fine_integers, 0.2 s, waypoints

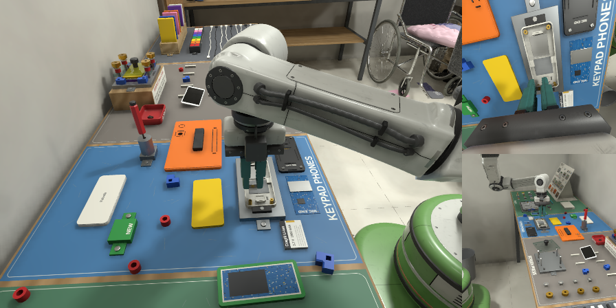R 630 95 857, 1 0 -100, -100 -1 -1, 14. Base. Camera 660 476 1208, 1 -79 -61, -100 1 -4
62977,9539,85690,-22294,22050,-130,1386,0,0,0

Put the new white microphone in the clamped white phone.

61586,9293,84160,-22326,22078,-49,818,-3,6,4
